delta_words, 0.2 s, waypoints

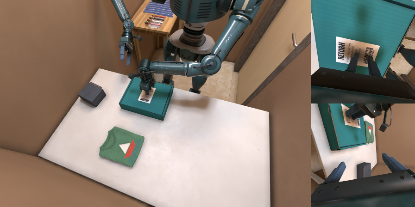R -212 644 668, -12 51 -85, -7 -86 -51, 110. L -75 745 512, 0 100 1, 33 -1 94, 29. Base. Camera 832, -4 87 49, 100 4 0

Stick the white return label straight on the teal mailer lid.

R left 1 near 1 L down 7 away 1 tipaway 1 open 1 B500500500
